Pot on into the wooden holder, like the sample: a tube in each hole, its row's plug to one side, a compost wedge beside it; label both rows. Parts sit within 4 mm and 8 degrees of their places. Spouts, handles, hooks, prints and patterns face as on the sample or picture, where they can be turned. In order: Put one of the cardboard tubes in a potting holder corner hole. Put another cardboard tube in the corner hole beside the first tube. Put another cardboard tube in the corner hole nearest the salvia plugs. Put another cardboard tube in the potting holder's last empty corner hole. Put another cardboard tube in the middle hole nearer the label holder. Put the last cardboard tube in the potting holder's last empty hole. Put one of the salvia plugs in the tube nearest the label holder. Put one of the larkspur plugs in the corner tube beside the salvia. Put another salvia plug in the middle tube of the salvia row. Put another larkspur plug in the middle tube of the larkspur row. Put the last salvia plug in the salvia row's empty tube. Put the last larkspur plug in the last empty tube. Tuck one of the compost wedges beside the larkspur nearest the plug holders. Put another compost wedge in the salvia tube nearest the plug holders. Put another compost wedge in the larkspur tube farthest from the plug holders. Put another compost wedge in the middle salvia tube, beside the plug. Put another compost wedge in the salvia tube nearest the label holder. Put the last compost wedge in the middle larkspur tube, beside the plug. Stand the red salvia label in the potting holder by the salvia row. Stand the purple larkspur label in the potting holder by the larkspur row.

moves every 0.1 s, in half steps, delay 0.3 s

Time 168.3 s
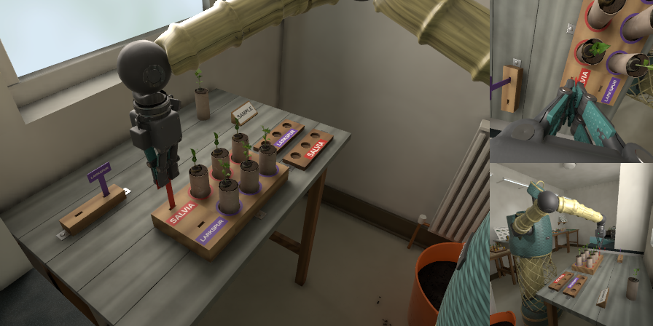C539 R459617381500600500581500442001e560533440

R500512500
R501512498
R501510498500500500510
R500506500
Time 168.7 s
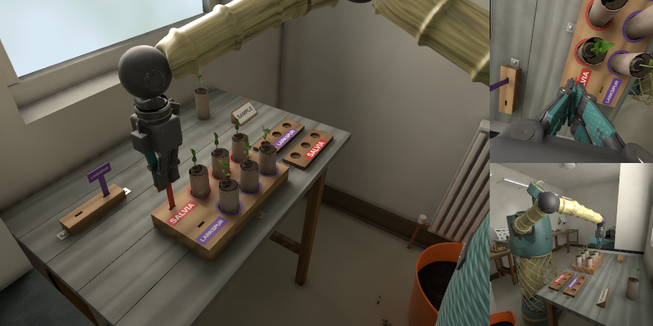C539 R459619381500600500581500442001e560534440

R500502500500500500518
hold
hold
hold
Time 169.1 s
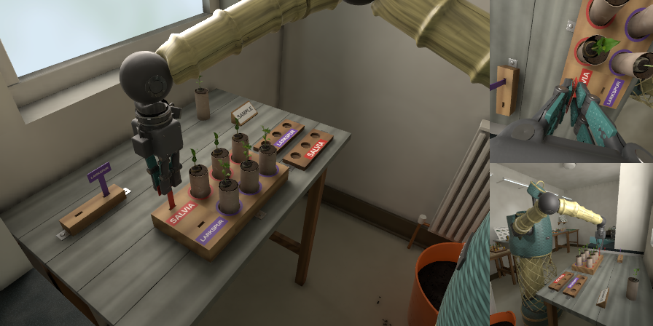C539 R459621381500600500581500442010e559535440

R500488500500500500508
R498474501
R489454503
R473444507
R442450515
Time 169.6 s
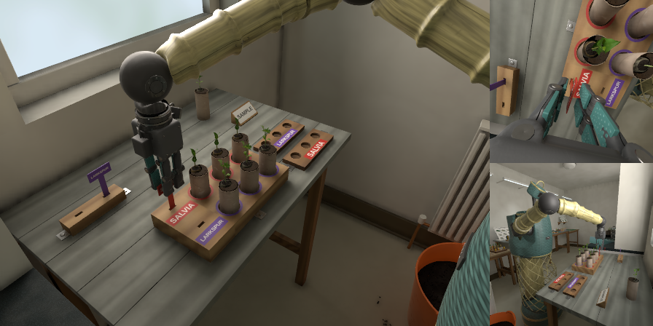C539 R459621381500600500581500442023e559534440

R417468525
R403490530
R399504531
R399514529
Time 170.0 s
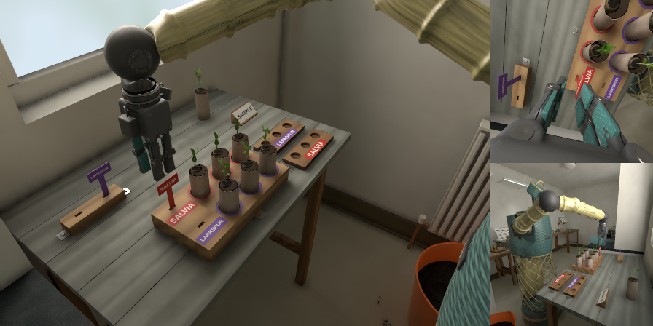C539 R452610383500600500581500442028e557531437

R403518528
R419524526
R437526520
R461526512
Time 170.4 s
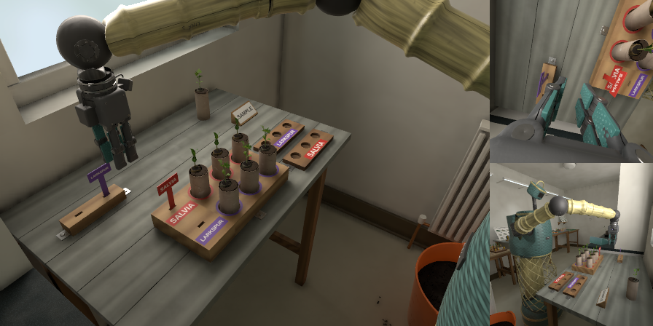C539 R431609390501600499581499442028e544538426

R484522506
R498514501
R500504500
hold
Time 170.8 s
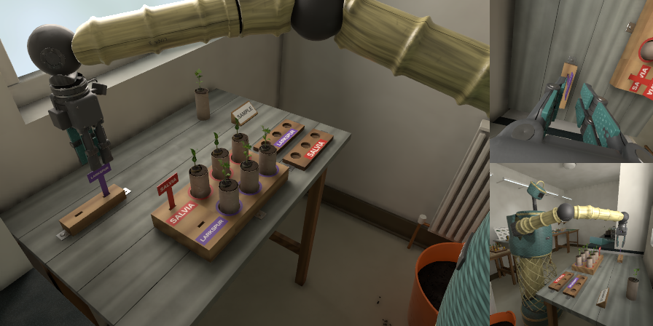C539 R418614394501600499581499442028e535546417

hold
R493510504500498500500
R487520509500496500500
R488530507
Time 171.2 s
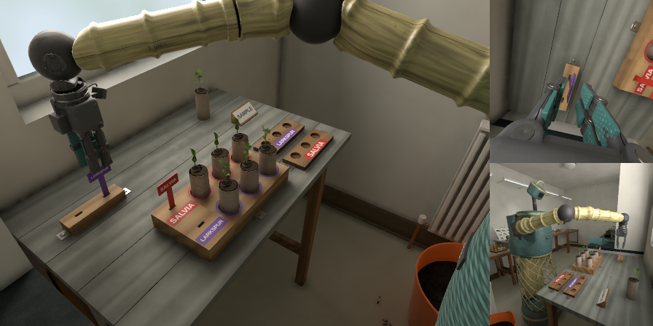C539 R417616394500600500581500442028e534547417

R493530502
R498524499
R500514500
hold
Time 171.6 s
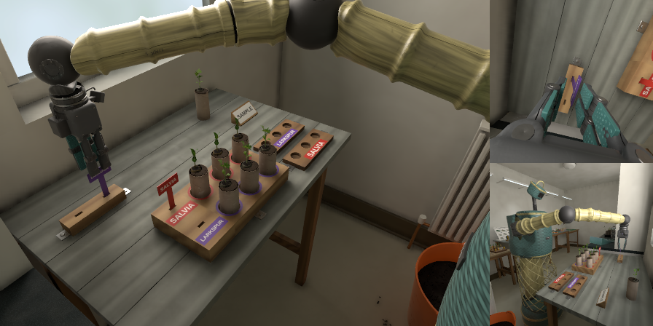C539 R415619395500600499582500443028e533550416

hold
R500500500499500502472
hold
hold
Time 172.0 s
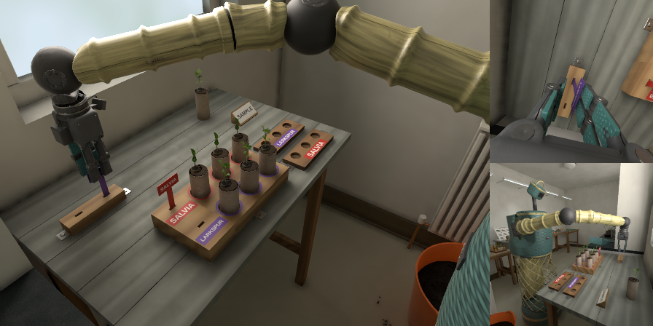C539 R415624395500600500582500443028e532552416

R500498500
hold
hold
hold
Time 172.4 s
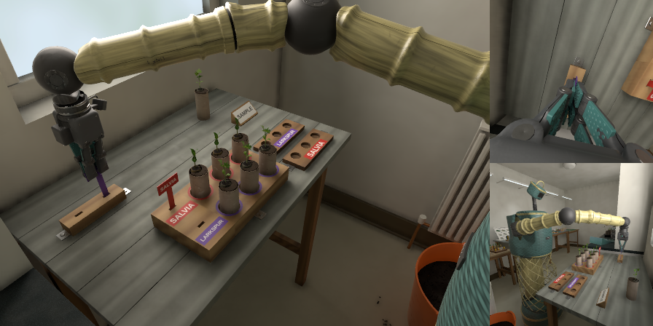C539 R415624395499600499582500443002e532552416

hold
R498486499
R498470499
R500444500
R504420499
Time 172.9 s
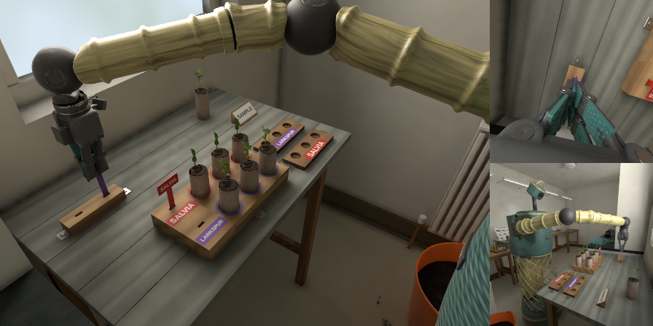C539 R415624395500600499582499443001e532552416

R519404493
R535402485
R558412476501500498500
R575430468
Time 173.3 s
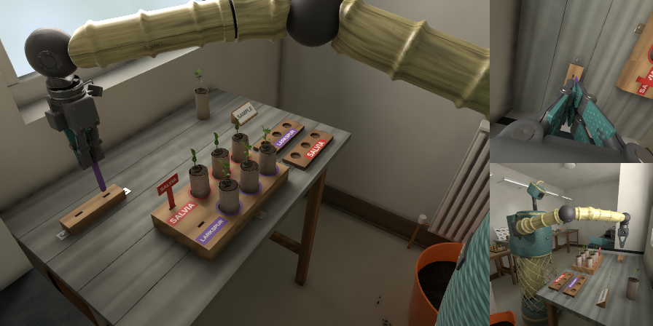C539 R415613395499600499582500443001e534546416

R589448462
R596464458
R601476457499502498500
R601484455e562458539
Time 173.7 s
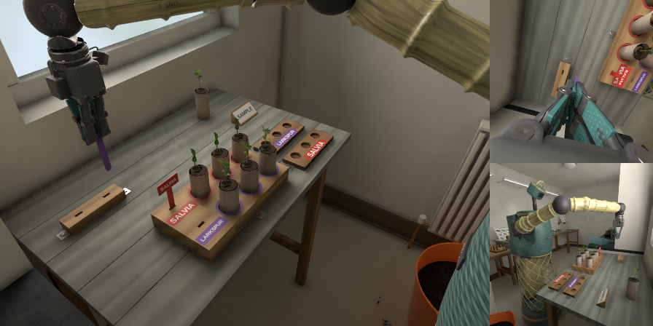C539 R426595390499600500582501443001e543533422

R601490455e559462535
R603498455
R598518458
R591538460
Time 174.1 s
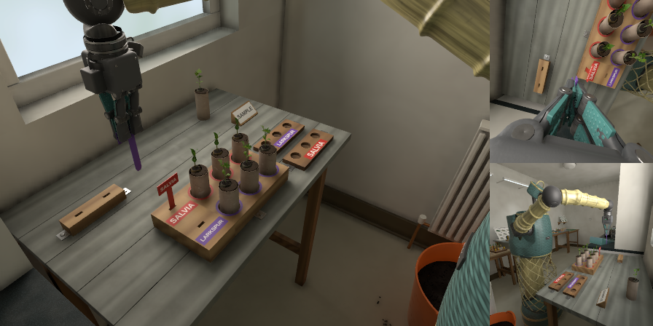C539 R447588381498600500582502443001e556523431

R573568468
R554586477499502498500
R531588485
R517576492
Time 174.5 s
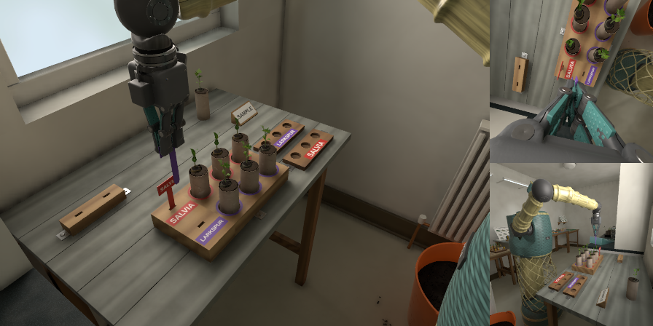C539 R466590373498600500582502443001e567518438

R505552495
R502532499
R500514500
hold
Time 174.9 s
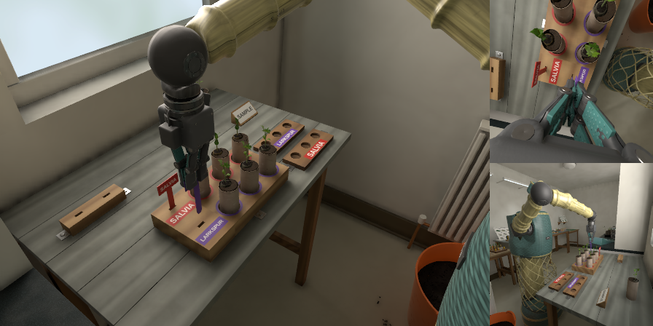C539 R476607369500600500581500442001e567523441

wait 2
R500502500
R500506500
R500510500
R500510500
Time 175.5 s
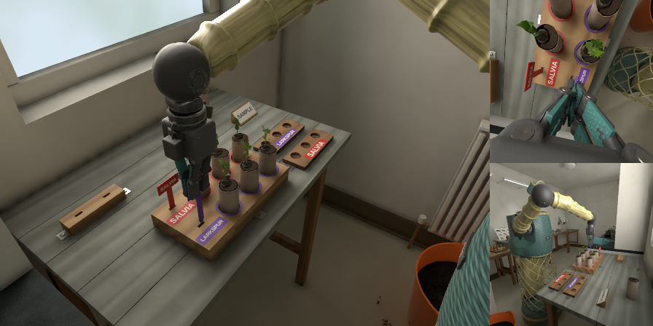C539 R476613369500600500581500442001e567525442

R501510498
R501510498
R500510500
R500510500
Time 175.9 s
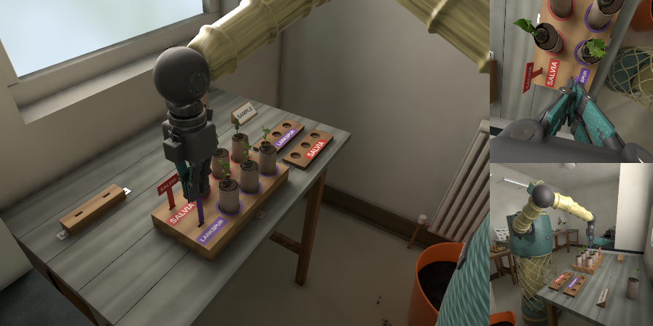C539 R476615369500600500581500442001e566526442

R500500500
hold
hold
hold
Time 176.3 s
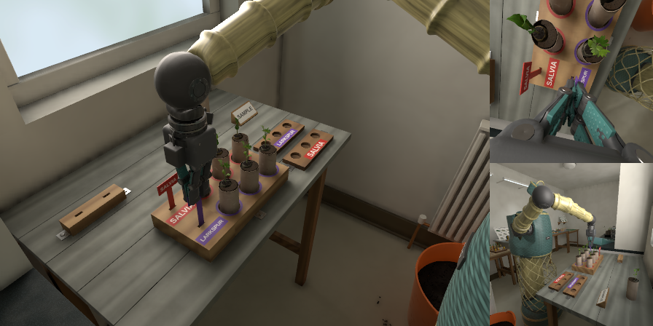C539 R476617368499600499581500442001e566527442

hold
hold
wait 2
R499500498
R499504498
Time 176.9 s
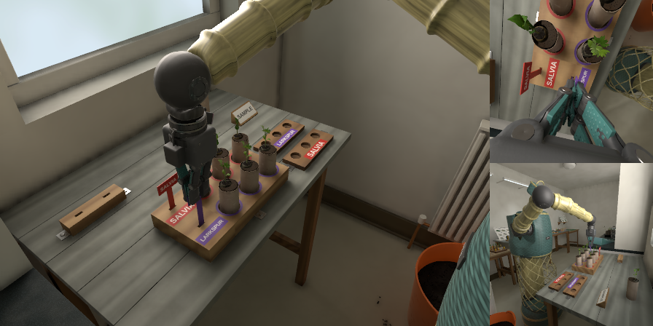C539 R476616368499600499581500442001e566527442

R499508498
R499510498
R500510500
R500508500
R500508500
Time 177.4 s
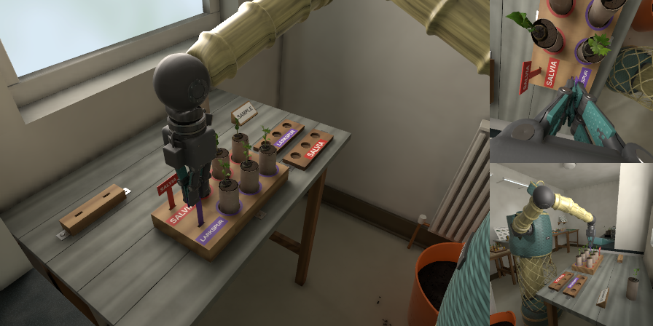C539 R476617368500600500581500442001e565527441

R501510498
R501510498500500500510
R500506500
R500502500500500500516
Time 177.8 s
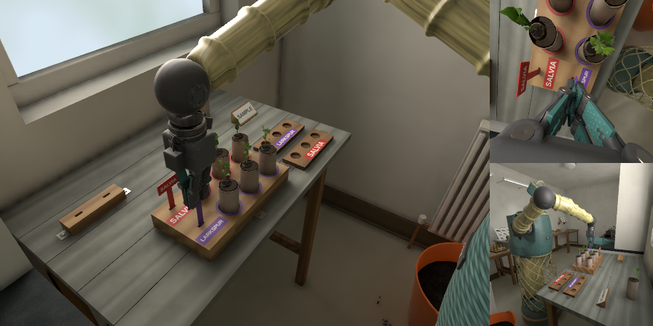C539 R476619368500600500581500442001e565528442

hold
hold
hold
R500498500
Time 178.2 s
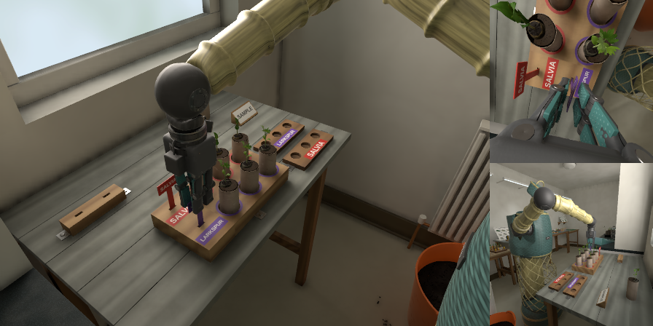C539 R476621368500600500581500442021e564529442

R500488500
R500472500500500500540
R502446499500500500540
R506424493500500500540
